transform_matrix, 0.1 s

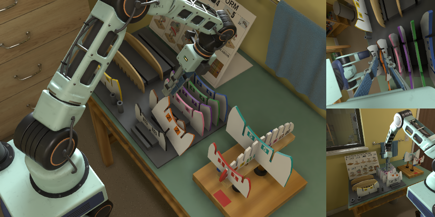R 466 102 156, -44 23 -87, 89 0 -46, 22. Base. Camera -65 -584 1195, 36 49 -80, 80 -60 -1
matrix: 0.104 0.889 -0.445 0.466 0.973 0.001 0.230 0.102 0.205 -0.457 -0.865 0.156; gripper: 0.022
base: 0.000 0.000 0.000

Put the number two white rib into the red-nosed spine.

matrix: 0.104 0.889 -0.445 0.459 0.973 0.001 0.229 0.105 0.204 -0.457 -0.865 0.142
